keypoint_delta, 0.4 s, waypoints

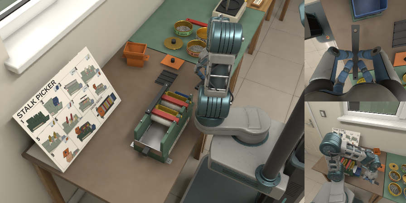R 254 1021 1039, 0 100 1, -8 -1 100, 23, tips 0 -20 155, 21 0 156, 0 21 156, -20 0 156. Camera 1115, 0 75 66, 100 0 0

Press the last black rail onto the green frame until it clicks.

R463417428501500513501500484t500532477i454500460m500453459r545500460
